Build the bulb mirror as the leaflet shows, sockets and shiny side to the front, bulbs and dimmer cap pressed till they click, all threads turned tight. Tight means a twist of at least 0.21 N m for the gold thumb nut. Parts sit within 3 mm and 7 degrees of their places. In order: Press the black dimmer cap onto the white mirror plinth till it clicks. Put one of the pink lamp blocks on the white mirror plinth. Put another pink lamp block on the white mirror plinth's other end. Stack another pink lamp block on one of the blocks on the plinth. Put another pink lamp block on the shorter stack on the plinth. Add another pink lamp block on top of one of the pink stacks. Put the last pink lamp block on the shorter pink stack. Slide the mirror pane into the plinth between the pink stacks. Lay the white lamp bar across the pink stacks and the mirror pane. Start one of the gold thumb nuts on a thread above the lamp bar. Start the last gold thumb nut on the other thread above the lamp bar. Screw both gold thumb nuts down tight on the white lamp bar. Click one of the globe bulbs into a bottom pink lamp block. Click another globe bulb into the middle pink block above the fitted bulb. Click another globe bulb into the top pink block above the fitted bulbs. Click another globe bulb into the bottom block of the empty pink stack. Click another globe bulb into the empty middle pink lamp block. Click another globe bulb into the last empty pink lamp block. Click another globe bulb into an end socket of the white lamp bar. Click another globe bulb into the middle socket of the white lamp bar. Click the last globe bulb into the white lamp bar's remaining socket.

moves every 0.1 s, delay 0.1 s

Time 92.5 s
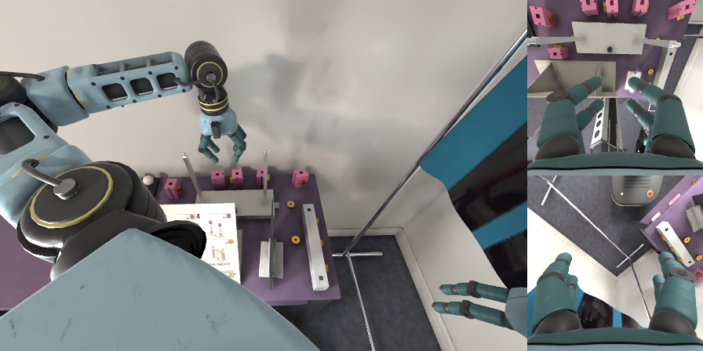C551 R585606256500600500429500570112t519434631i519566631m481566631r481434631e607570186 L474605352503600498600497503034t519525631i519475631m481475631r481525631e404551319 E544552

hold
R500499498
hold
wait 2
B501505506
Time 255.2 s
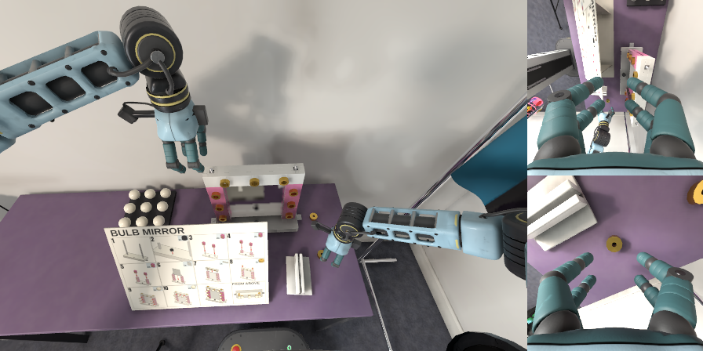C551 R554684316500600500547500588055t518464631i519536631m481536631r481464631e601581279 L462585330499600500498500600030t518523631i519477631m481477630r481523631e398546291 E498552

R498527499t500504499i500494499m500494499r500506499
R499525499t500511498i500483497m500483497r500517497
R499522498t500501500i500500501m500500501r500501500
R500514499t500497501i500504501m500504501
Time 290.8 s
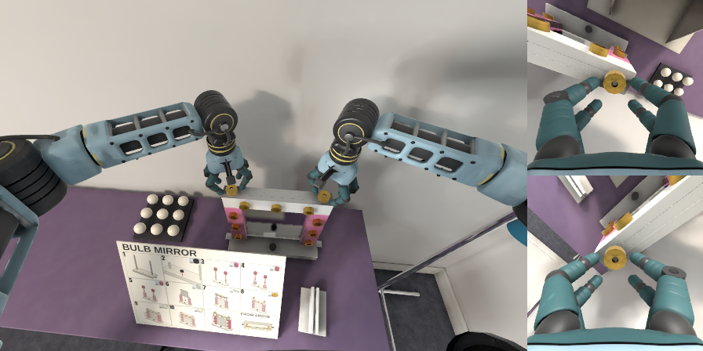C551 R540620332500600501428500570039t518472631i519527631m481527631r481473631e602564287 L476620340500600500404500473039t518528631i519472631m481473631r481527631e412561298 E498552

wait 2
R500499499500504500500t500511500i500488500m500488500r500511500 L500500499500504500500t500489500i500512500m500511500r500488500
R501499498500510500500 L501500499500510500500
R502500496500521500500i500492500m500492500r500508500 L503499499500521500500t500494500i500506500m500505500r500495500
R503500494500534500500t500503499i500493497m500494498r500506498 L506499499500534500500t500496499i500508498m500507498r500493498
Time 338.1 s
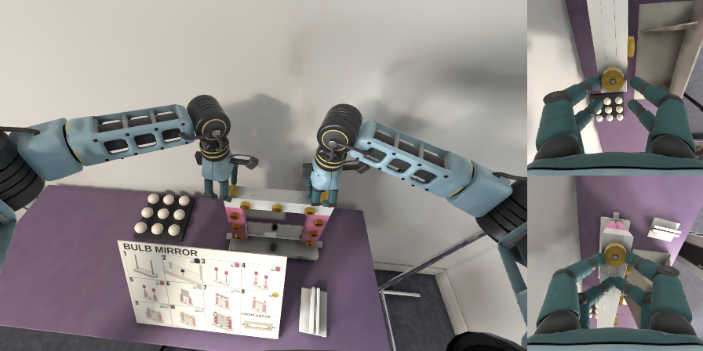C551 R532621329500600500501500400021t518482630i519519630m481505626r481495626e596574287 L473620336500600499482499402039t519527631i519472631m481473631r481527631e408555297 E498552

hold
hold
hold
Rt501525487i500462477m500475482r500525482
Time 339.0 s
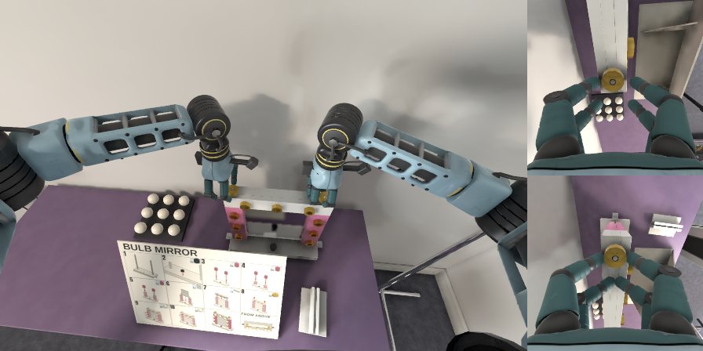C551 R533621329500600499493500400028t518478630i519522631m481507626r481492626e596575288 L473620336500600499482499402039t519527631i519472631m481473631r481527631e408555297 E498552

Rt501492501m500516504r500484504
Rt500497501i500503500m500515504r500485504
Rm500509502
Rm500506501r500494501
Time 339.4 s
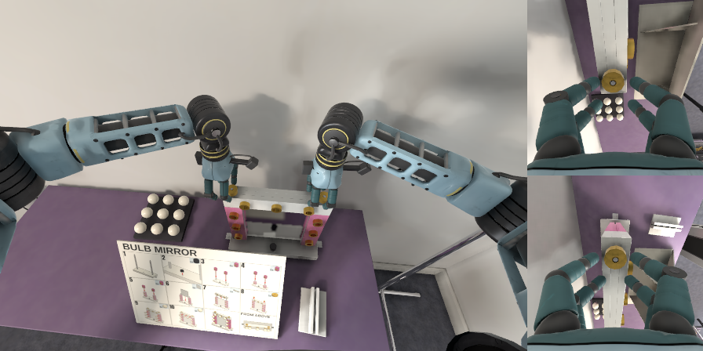C551 R533621330500600499493499400040t518471631i519528631m481523630r481477630e596575288 L472620336499600499482499402039t519527631i519472631m481473631r481527631e408555297 E498552

Rt500501500
hold
hold
R500488499 L500490499t500502500i500499500m500498501r500502500
R501476499 L500479499
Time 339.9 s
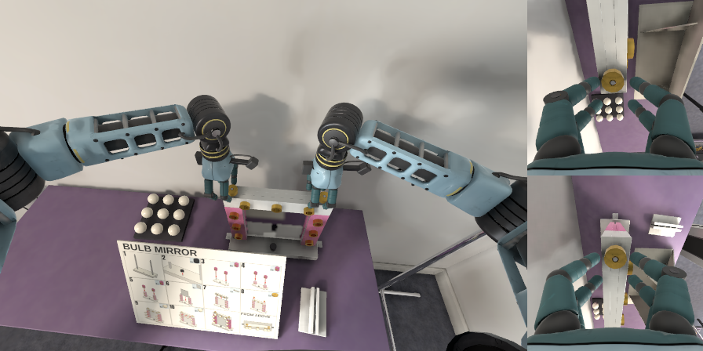C551 R533621329500600500493500400039t518473631i519528631m481527631r481473631e596575288 L473620336499600499482499402039t519527631i519472631m481473631r481527631e408555297 E498552

R507465501 L500469500
R517463503e510480500 L500467499m500499500
R533470508e520474493 L500469500
R546481512 L500475499
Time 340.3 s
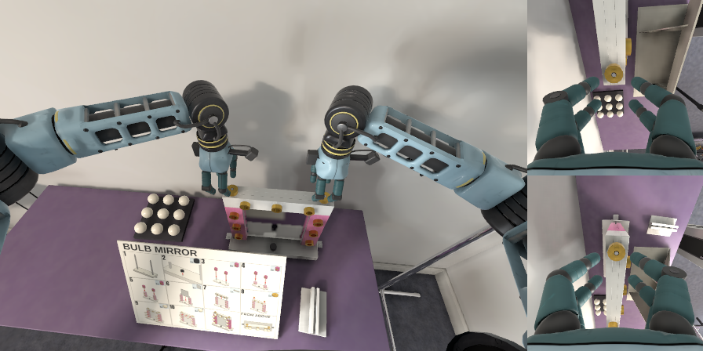C551 R535611330500600500493500400039t518473631i519528631m481527631r481473631e597571288 L473612336500600499482499402041t519529631i519471631m481471631r481529631e407552297 E498552

R552490513 L500484500
R549495512 L501493499
R540497510
R529498507
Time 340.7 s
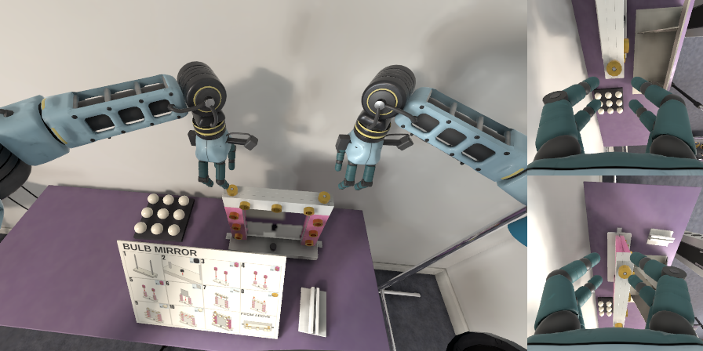C551 R551606334500600499493499400039t518473631i519528631m481527631r481473631e606564282 L473605336500600499482499402041t519529631i519471631m481471631r481529631e407549297 E498552

R516498503
R507499501
hold
hold
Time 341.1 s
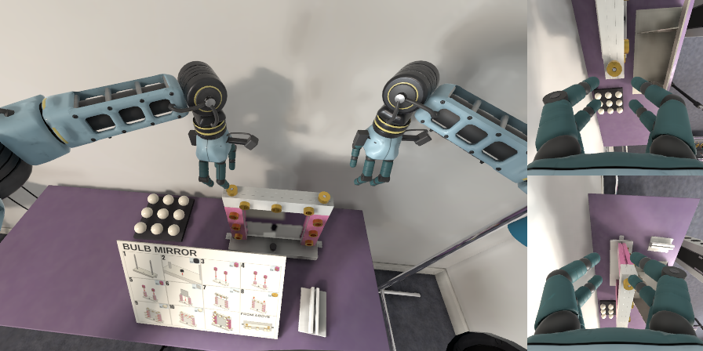C551 R559606336500600499493499400039t518473631i519528631m481527631r481473631e608563279 L473605336499600499482499402041t519529631i519471631m481471631r481529631e407549297 E498552

hold
hold
hold
L498500499
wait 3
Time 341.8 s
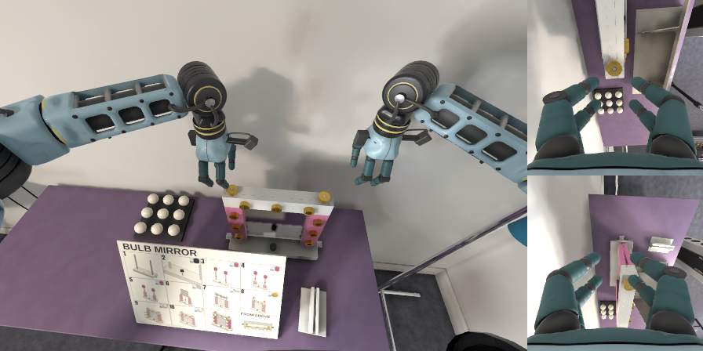C551 R559606336500600500493500400039t518473631i519528631m481527631r481473631e608563279 L472606336499600499482499402041t519529631i519471631m481471631r481529631e407549297 E498552

hold
B500500498
B500501491
B499503481
B498504470
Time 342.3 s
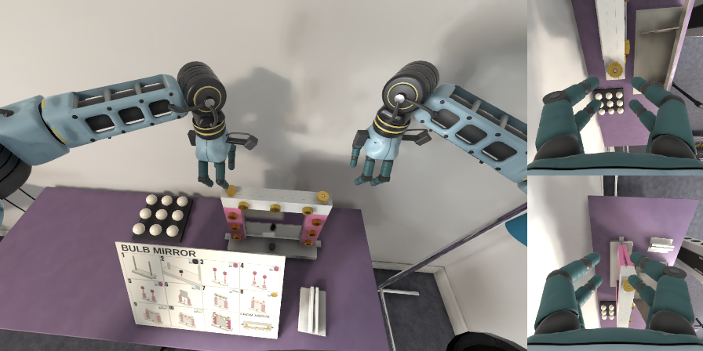C551 R559606336500600499493499400039t518473631i519528631m481527631r481473631e608563280 L472606336500600499482499402041t519529631i519471631m481471631r481529631e407549296 E498552

B498505460
B498506451
B497507442
B497508435
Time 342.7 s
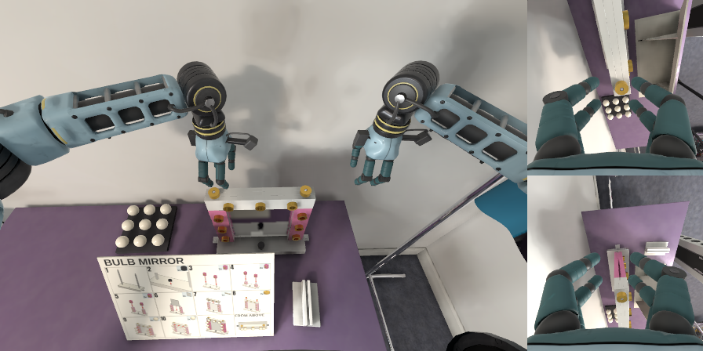C551 R559606336500600500493500400039t518473631i519528631m481527631r481473631e608563282 L472606336500600499482499402041t519529631i519471631m481471631r481529631e406549295 E498552

B497509429
B497510424
B496510420
B496510418
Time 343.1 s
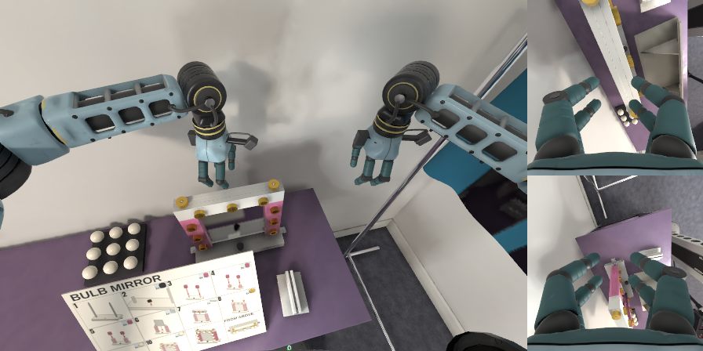C551 R559606336500600499493499400039t518473631i519528631m481527631r481473631e607563283 L472606336499600499482499402041t519529631i519471631m481471631r481529631e405549294 E498552

B496511417
B496511418
B496510419
B497510422
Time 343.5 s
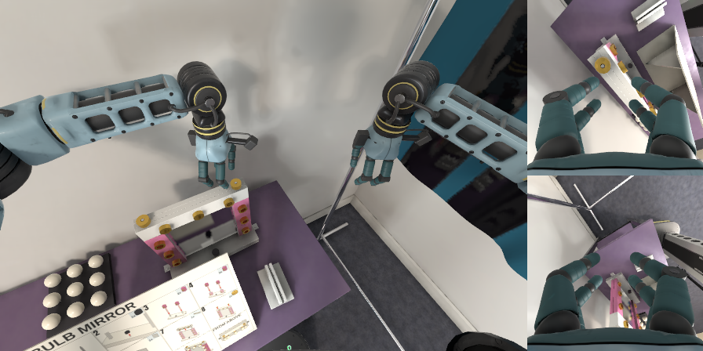C551 R559606336500600500493500400039t518473631i519528631m481527631r481473631e607563283 L472606336499600499482499402041t519529631i519471631m481471631r481529631e405549295 E498552

B497510426
B497509432
B497507439
R499499498 B498506447
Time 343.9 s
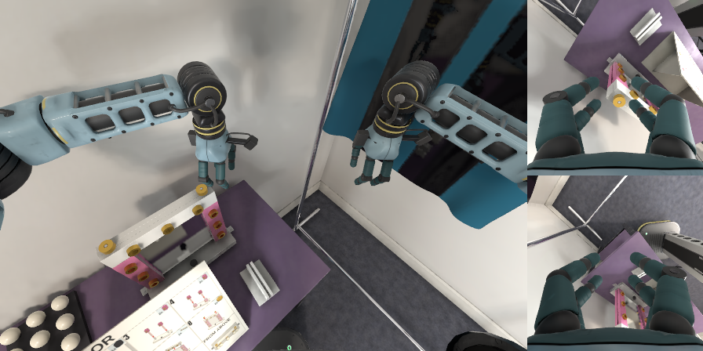C551 R559606336500600500493500400039t518473631i519528631m481527631r481473631e607563282 L472606336499600499482499402041t519529631i519471631m481471631r481529631e406549295 E498552

B498506456
B498505465
B498503475
B499501486
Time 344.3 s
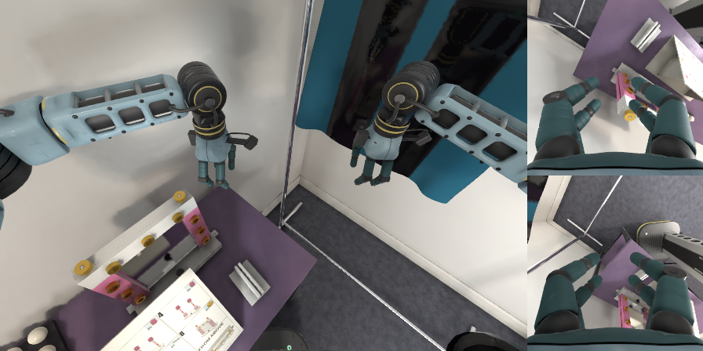C551 R559606336500600500493500400039t518473631i519528631m481527631r481473631e608563280 L472606336499600499482499402041t519529631i519471631m481471631r481529631e406549296 E498552

hold
hold
hold
hold
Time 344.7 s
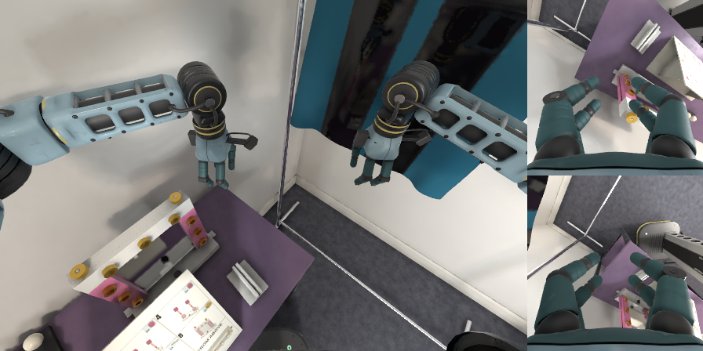C551 R559606336500600499493500400039t518473631i519528631m481527631r481473631e608563279 L472606337499600499482499402041t519529631i519471631m481471631r481529631e407549297 E498552

hold
hold
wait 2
E512501
E538503
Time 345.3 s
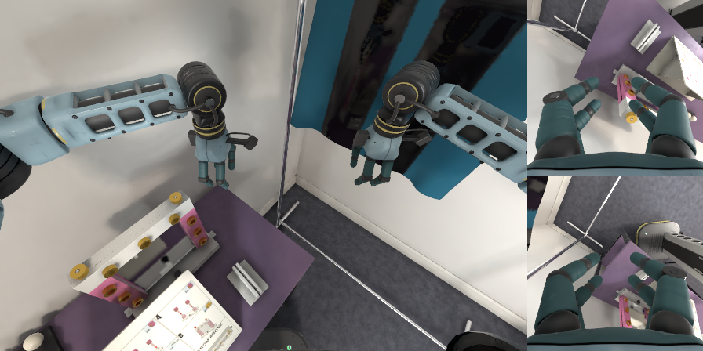C551 R559606336500600500493500400039t518473631i519528631m481527631r481473631e608563279 L472606336499600499482499402041t519529631i519471631m481471631r481529631e407549297 E498552

E573506
E607508
E630510
E639510
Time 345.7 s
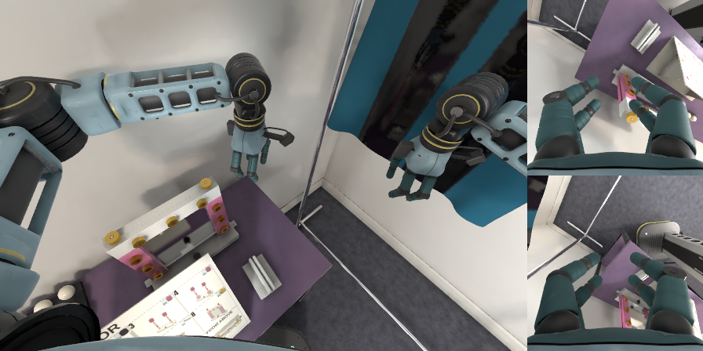C552 R576605324500600499476499403039t518473631i519528631m481527631r481473631e615563259 L491605339499600499465499406041t519529631i519471631m481471631r481529631e420549312 E508553

E632510
E611508
E578506
hold
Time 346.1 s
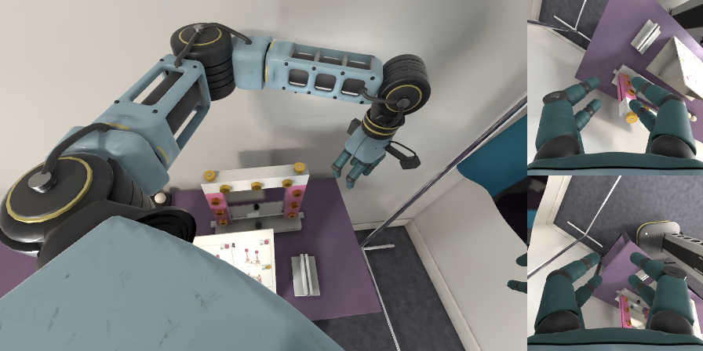C555 R614605261500600500424500435039t518473631i519528631m481527631r481473631e608562186 L554605323499600500417499444041t519529631i519471631m481471631r481529631e480548342 E543555

hold
hold
hold
hold
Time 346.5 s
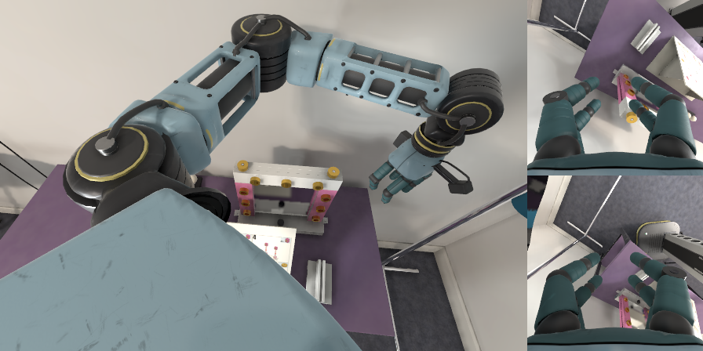C555 R617604244500600500415500447039t518473631i519528631m481527631r481473631e600562170 L567604314499600500410499457041t519529631i519471631m481471631r481529631e497548344 E552556

hold
hold
L485499506500496498500
L469499513500492496500
L450499521500486494500
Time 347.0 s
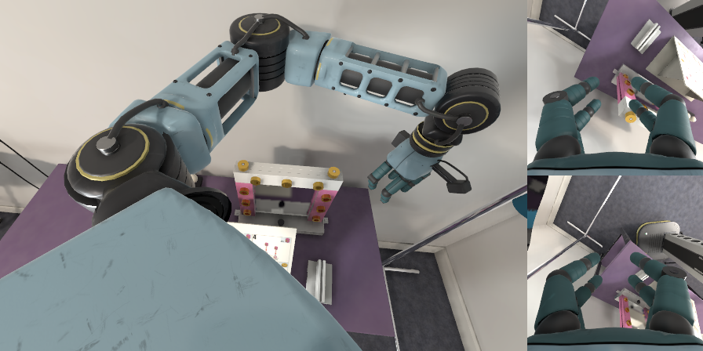C555 R617605243500600500415499447039t518473631i519528631m481527631r481473631e599562170 L565604315500600500411500455041t519529631i519471631m481471631r481529631e495548344 E552556

L437499526499483493500
L429499530498481493500
L426499531498480493500
L426499531498480493500
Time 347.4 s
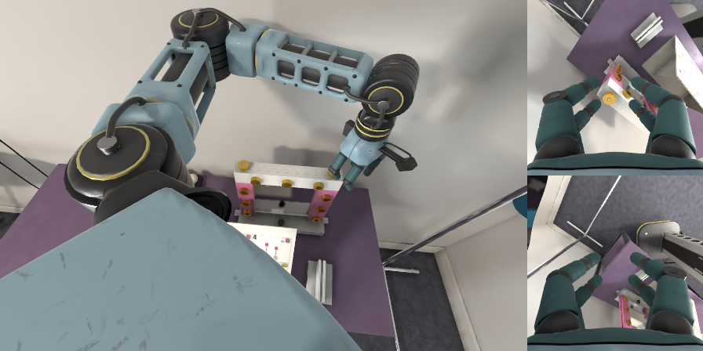C555 R617604243500600500415499447039t518473631i519528631m481527631r481473631e600562170 L545604324509600500422507438041t519529631i519471631m481471631r481529631e472549351 E552556

L426499530497480493500
L426499529496479494500
L426499527495479496500
L425500524494478499500
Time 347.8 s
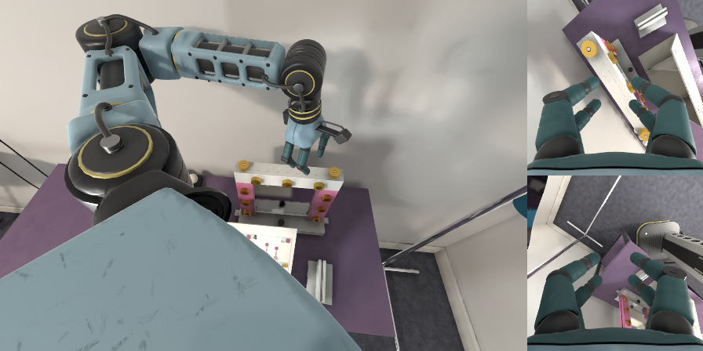C555 R618604243500600500415499447039t518473631i519528631m481527631r481473631e600562170 L520604335518598499440510421041t519529631i519471631m481471631r481529631e438549347 E552556

L425501521492477502500e435498447
L424502518491476506500e448500448
L424504515489476510500e461501453
L424508511489476514500e471498459
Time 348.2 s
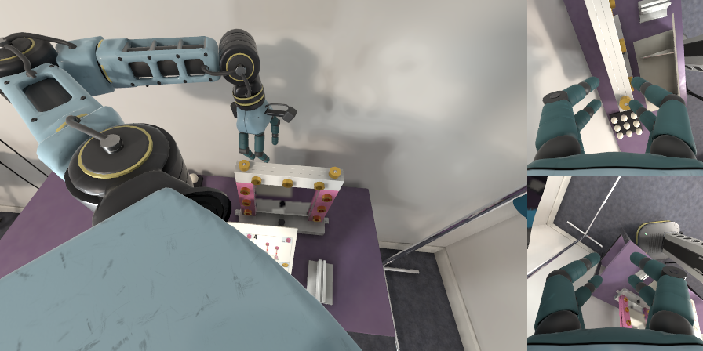C555 R618604244500600500415499447039t518473631i519528631m481527631r481473631e601562170 L495604343517598495463502407041t519529631i519471631m481471631r481529631e413548329 E552556

L425514509490478516500e478495465
L428524508493482517500e486493473
L433534509497487516500e489492478
L440545509500494515500e493492486
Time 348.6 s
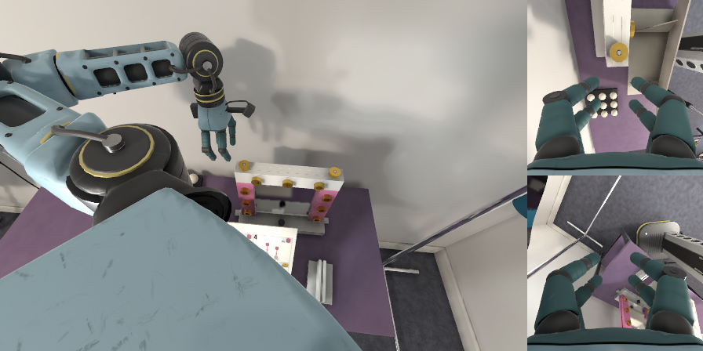C555 R618604244500600500415499447039t518473631i519528631m481527631r481473631e601562170 L469610347502599487488487402041t519529631i519471631m481471631r481529631e404547315 E552556

L447554509503499513500e498492495
L452561508504503512500e502493504
L456564506505505512500e505496511
L458565503506506514500e509499519
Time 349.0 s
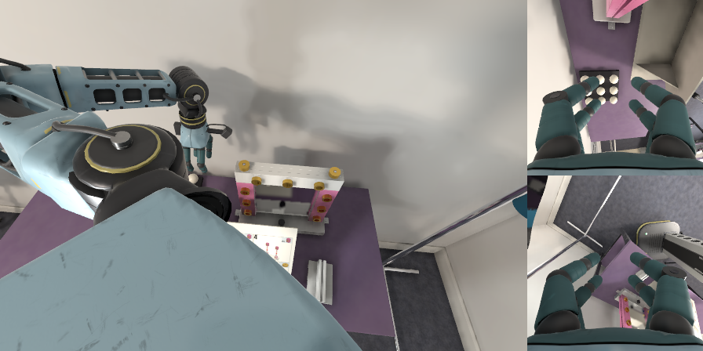C555 R618604244500600500415500447039t518473631i519528631m481527631r481473631e601562170 L451629351488599489492488401041t519529631i519471631m481471631r481529631e402545312 E552556

L460566500507506516500e514505527
L462566495508506520500e522509538
L463566492508506524500e536514552
L466563488508505526500e549522559
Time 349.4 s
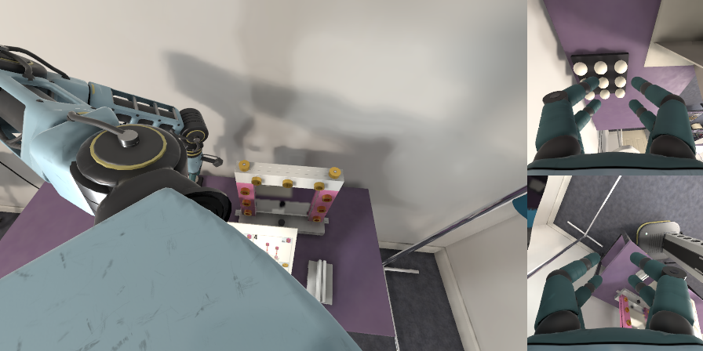C555 R618604244500600500415500447039t518473631i519528631m481527631r481473631e601562170 L437652351468595498487494401041t519529631i519471631m481471631r481529631e407546321 E552556

L471558486508504526500
L478548485508503523500
L484536487506502518500
L490521491504501511500e526525513
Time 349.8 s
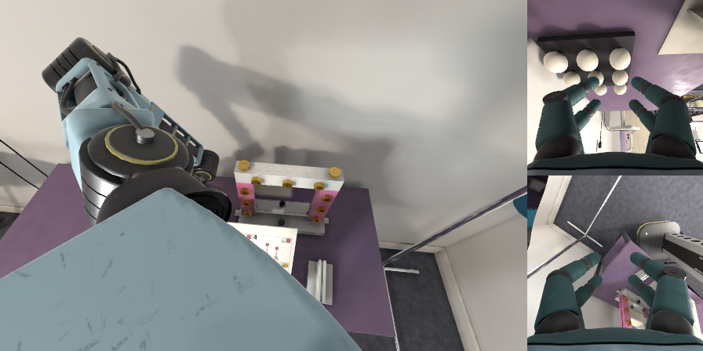C555 R618604243500600499415500447039t518473631i519528631m481527631r481473631e600562170 L427671347442581508484499401041t519529631i519471631m481471631r481529631e425555339 E552556

hold
L498502497
hold
hold
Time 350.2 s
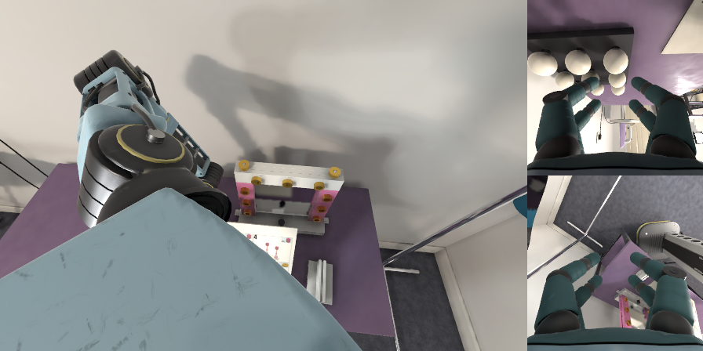C555 R618604243500600499415500447039t518473631i519528631m481527631r481473631e601562170 L425674346437577511484500401041t519529631i519471631m481471631r481529631e431561342 E552556

hold
hold
hold
L500500498
hold
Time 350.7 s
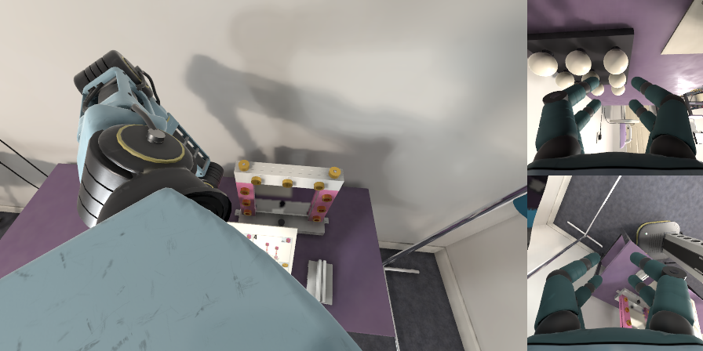C555 R618604243500600499415500447039t518473631i519528631m481527631r481473631e600562170 L425674346437577511484500401041t519529631i519471631m481471631r481529631e431561342 E552556

hold
hold
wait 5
L500509499
L500519499
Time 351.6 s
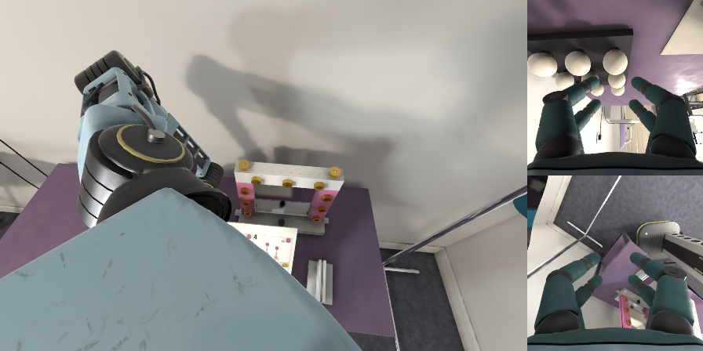C555 R618604243500600499415500447039t518473631i519528631m481527631r481473631e600562170 L425675346437577511484500401041t519529631i519471631m481471631r481529631e432561342 E552556

L500526499
L500527500
L500525499
L500522499
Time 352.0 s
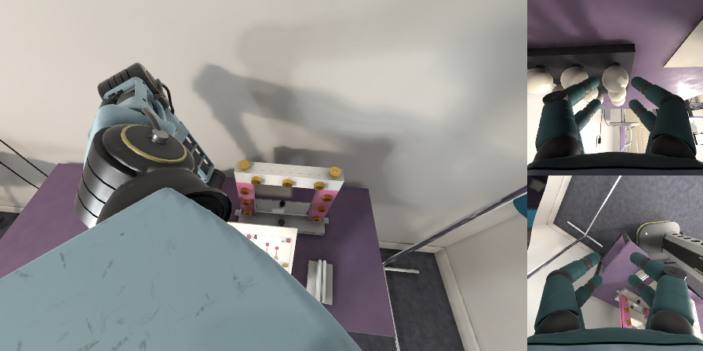C555 R618604243500600499415500447039t518473631i519528631m481527631r481473631e600562170 L425682346436576510484500401041t519529631i519471631m481471631r481529631e437567343 E552556

L500514499
L500507499
hold
hold
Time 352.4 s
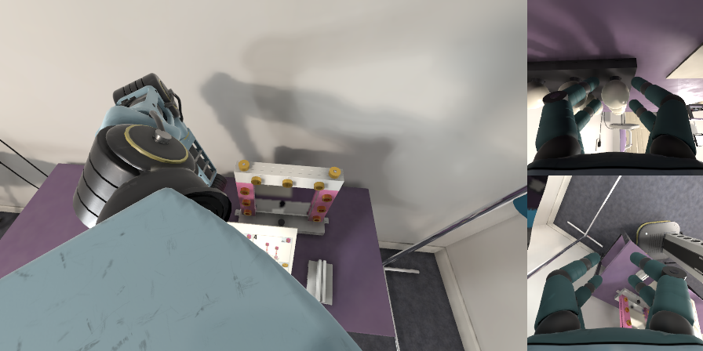C555 R618604243500600499415500447039t518473631i519528631m481527631r481473631e600562170 L425688346437577510484500401041t519529631i519471631m481471631r481529631e441572344 E552556

hold
Lt500495500i500505500m500505500r500495500
hold
Lt500495500i500505500m500505500r500495500
Lt500495500i500505500m500505500r500495500
Lt500495500i500505500m500505500r500495500
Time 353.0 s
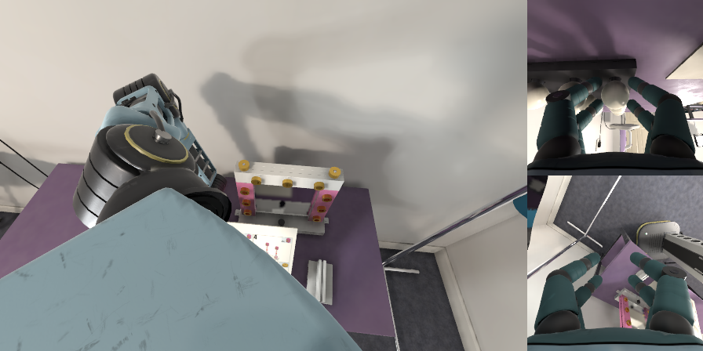C555 R618604243500600499415500447039t518473631i519528631m481527631r481473631e600562170 L425688346437577511484500401032t519524631i519476631m481475631r481525631e441572344 E552556

Lt500495500i500505500m500505500r500495500
Lt500495500i500505500m500505500r500495500
Lt500495500i500505500m500505500r500495500
Lt500495500i500505500m500505500r500495500
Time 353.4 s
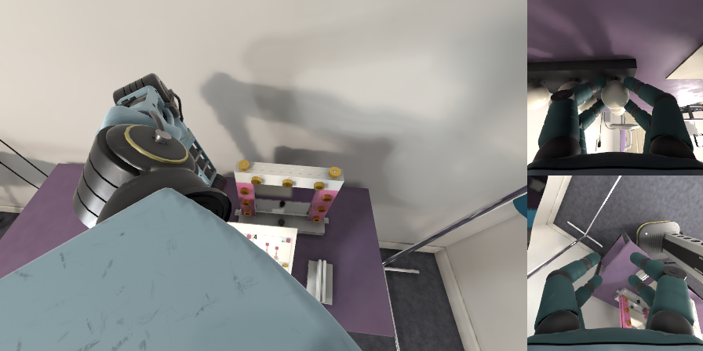C555 R618604243500600499415500447039t518473631i519528631m481527631r481473631e600562170 L425688346437577511484500401021t519518631i519481631m481481631r481519631e441572344 E552556

Lt499500500i500501500m500501500r500499500
Lt500496498i500506497m500508497r500493497
Lt500492497i500512495m500514494r500487495
Lt500489495i500516493m500518492r500483493
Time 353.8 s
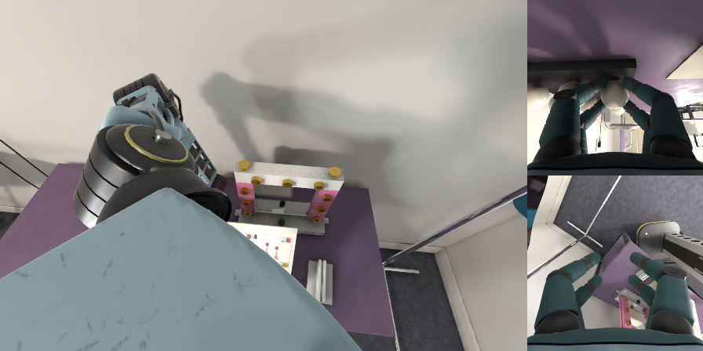C555 R618604243500600499415500447039t518473631i519528631m481527631r481473631e600562170 L425688346437577511484500401017t519516631i519483631m481482632r481517631e441572344 E552556

Lt500490496i500515494m500516493
Lr500485494
Lt499492497
hold
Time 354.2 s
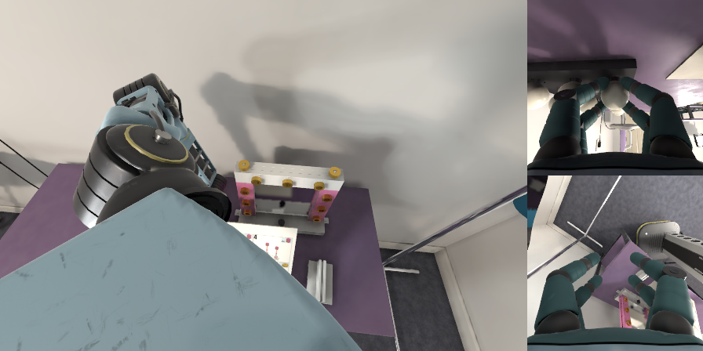C555 R618604243500600499415500447039t518473631i519528631m481527631r481473631e600562170 L425688346437577511484500401013t519514630i519485630m481484630r481516631e441572343 E552556

Lm500515494
L499497499
L499485499
L499470499
L499455501500499499500
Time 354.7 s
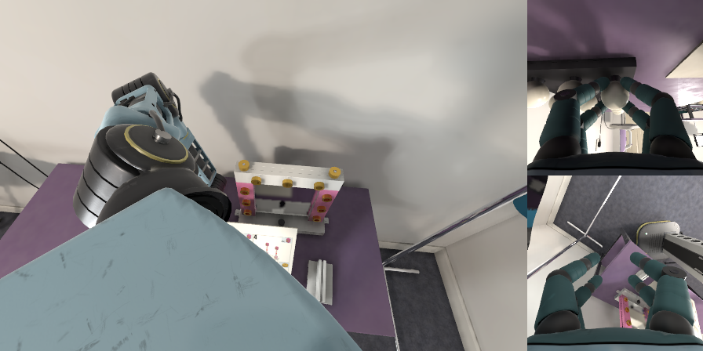C555 R618604243500600499415499447039t518473631i519528631m481527631r481473631e600562170 L425687345437577510484500401013t519514630i519485630m481484630r481516631e440571343 E552556

L499445503500499496500
L500437509499497487500
L501431514499494478500
L507428516499491475500
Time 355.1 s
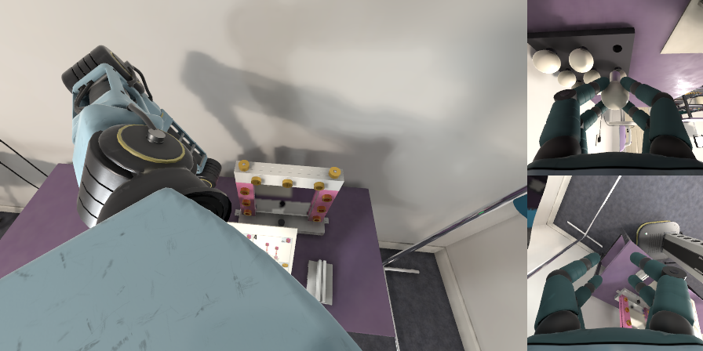C555 R618604243500600499415499447039t518473631i519528631m481527631r481473631e600562170 L425670347441580509485500401013t519514630i519485630m481484630r481516631e426556340 E552556

L515427515499490477500e453453440
L527430509499488484500
L537433504498487490500
L543436499498486495500
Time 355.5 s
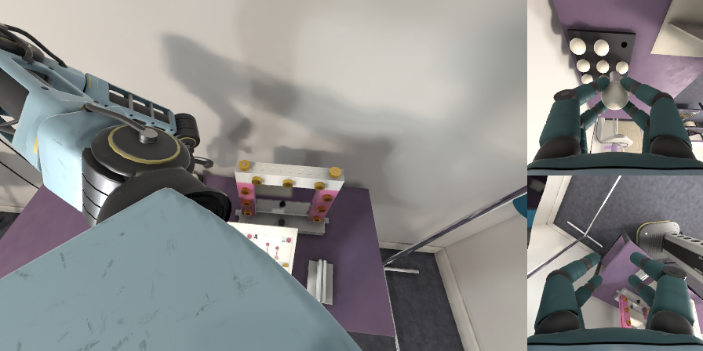C555 R618604244500600499415500447039t518473631i519528631m481527631r481473631e601562170 L430648352462592503495501400013t519514630i519485630m481484630r481516631e408538321 E552556

L546438496498486497500e498501495
L548440493498485498500e501507503
L550443491499485498500e505511511
L553447487502484498500e508512517
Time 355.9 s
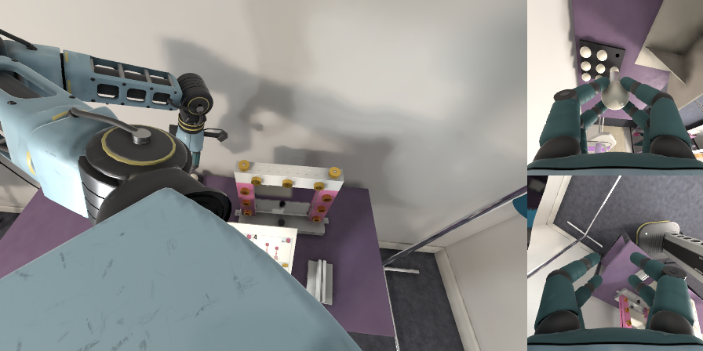C555 R618605244500600499415499447039t518473631i519528631m481527631r481473631e600562170 L446624351469595495513499401013t519514630i519485630m481484630r481516631e406537317 E552556

L557452483504482497500
L561458479506481496500
L563464475508480495500
L565471471510479494500
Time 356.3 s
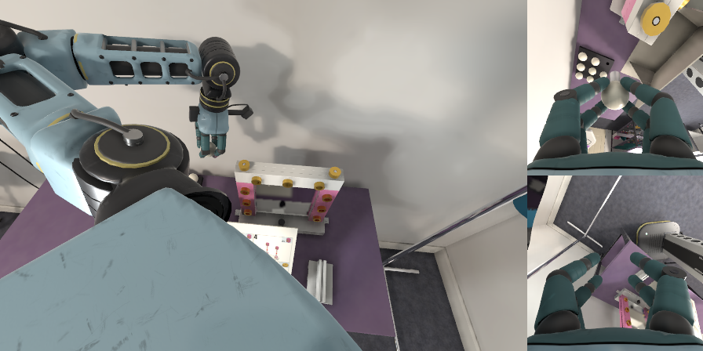C555 R618604244500600499415500447039t518473631i519528631m481527631r481473631e601562170 L466607346474596493533502406013t519514630i519485630m481484630r481516631e409541324 E552556

L566477468512479494500
L567486465514479494500
L568494463517479495500
L568504461519480497500e592527549
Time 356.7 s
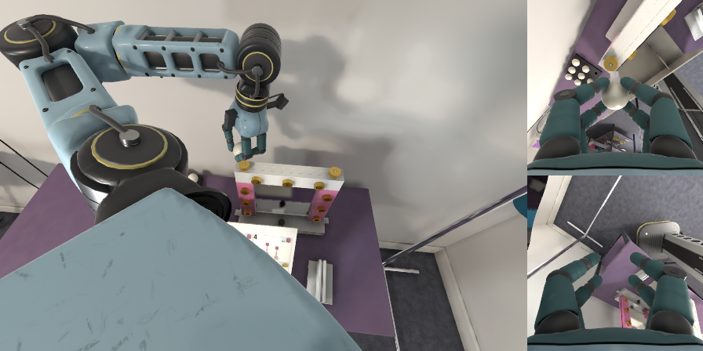C555 R618604244500600499415500447039t518473631i519528631m481527631r481473631e601562170 L489598335481598501555512417013t519514630i519485630m481484630r481516631e423546338 E552556

L567513459522481498500e609525539
L564523458524483500500e621515523
L560531457526485500500e626501504
L556538458528486500500i500513495r500484493e626490485
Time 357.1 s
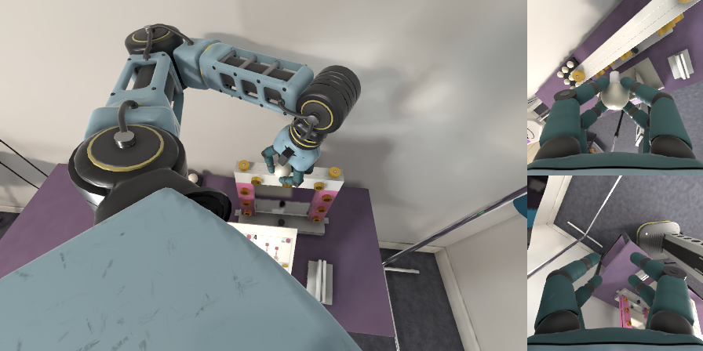C555 R618604243500600499415500447039t518473631i519528631m481527631r481473631e600562170 L511602322480596521572529437013t519514630i519485630m481484630r481516631e458555351 E552556

L552543461530488500500e622485465
L548549466529489498500e610486449
L543556471528491496500e596490436
L536563479525493493500e578500430
